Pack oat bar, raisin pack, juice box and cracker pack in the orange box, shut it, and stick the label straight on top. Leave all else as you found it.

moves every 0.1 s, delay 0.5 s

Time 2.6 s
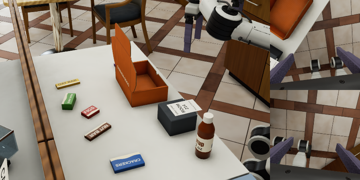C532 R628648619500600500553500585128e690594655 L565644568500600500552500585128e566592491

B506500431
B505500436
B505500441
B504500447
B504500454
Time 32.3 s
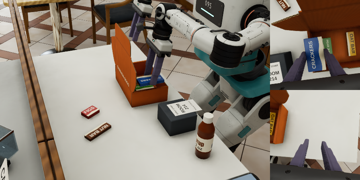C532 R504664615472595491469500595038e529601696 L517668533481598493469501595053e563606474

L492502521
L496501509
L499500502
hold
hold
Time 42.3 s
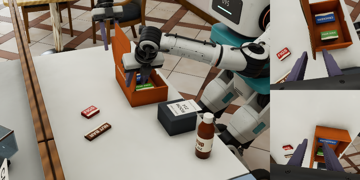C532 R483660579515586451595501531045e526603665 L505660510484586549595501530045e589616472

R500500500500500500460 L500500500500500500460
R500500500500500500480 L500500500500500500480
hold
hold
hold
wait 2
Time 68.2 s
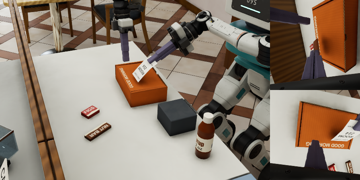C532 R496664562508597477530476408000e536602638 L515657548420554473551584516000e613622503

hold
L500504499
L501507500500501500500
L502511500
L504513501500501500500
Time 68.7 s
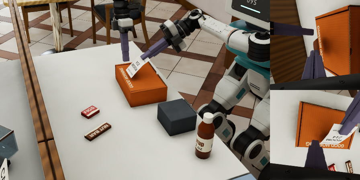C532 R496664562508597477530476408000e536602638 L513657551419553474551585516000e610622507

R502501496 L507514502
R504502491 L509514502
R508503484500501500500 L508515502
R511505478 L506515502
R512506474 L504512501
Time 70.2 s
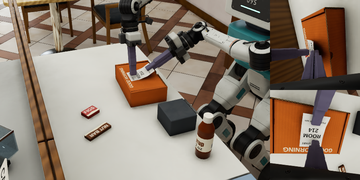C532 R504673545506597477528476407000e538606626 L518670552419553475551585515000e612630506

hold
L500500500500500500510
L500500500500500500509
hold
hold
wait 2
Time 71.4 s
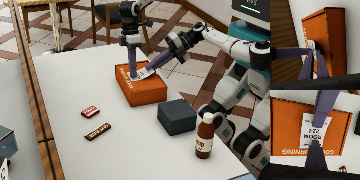C532 R504674546506597477528476407000e538607626 L518670552419553475551585515009e612630506

L524482485502500494500
R501500500 L524479472502500492500
R502495501501500499500 L525478464503500491500
R508492503 L522480465503500491500
R516491505 L517484473502500493500
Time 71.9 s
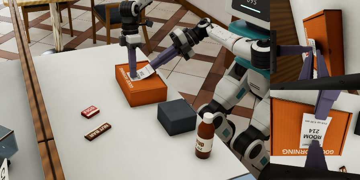C532 R504674546506597477528476407000e538607626 L527664552420555476553583516009e614627502

R517497506 L510491484501500495500
R514504505
R510508503 L500500498
R505509502
R502507500 L500500500
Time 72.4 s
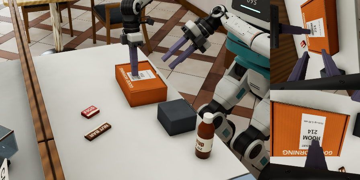C532 R508672547507597478528476407000e537605629 L537654536428566479564575519040e625619488

hold
R501500500
R503495501
R509491503e500491506
R515490505
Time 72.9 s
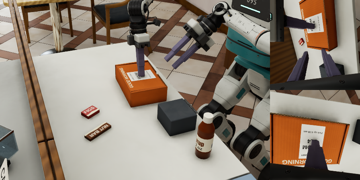C532 R512675548507597477528476407000e536605633 L538653535430568479565573519040e626618487

R517497505
R514505504
R510509503
R505509502
R502507501
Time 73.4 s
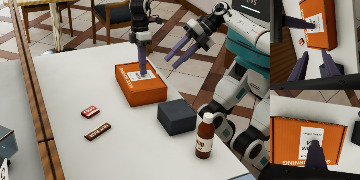C532 R516672549507597477528476407000e536603636 L538653535430568479565573520040e626618487

hold
hold
hold
hold
hold
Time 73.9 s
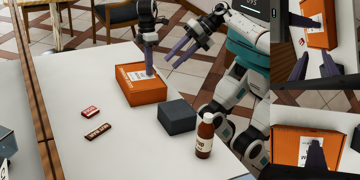C532 R520675551507597477528476407000e536603638 L538653535430568479565573520040e626618487

L499500499
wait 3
R501494500
R501486503500499499540
R500479513
R500477526500500500500
R501476536
R502478542
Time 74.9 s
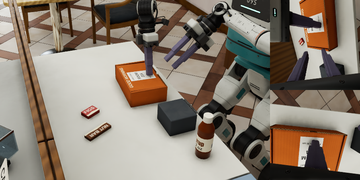C532 R521674551507597478528476407000e536603638 L538653535430568479565573520040e626618487

R502480543
R501481540
R501486531
R501491519
R500496509 L500501500
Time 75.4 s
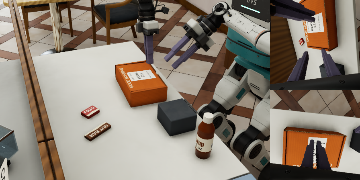C532 R521663563507597477528476407029e536598654 L538653535430568479565573520040e626618487

hold
hold
hold
hold
hold
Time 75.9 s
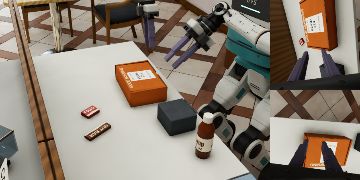C532 R522655580507597477528476407040e539597667 L538653535430568479565573520040e626618487

hold
hold
hold
hold
hold
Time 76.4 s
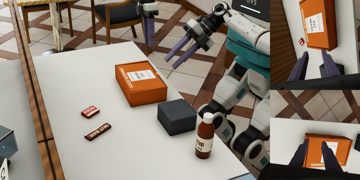C532 R522655580508597477528476407040e539597667 L538654535430568479565573520040e626618487

hold
hold
hold
hold
hold
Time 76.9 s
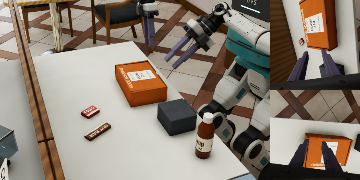C532 R522655580508597477528476407040e539597667 L538654535430568479565573520040e626618487

done
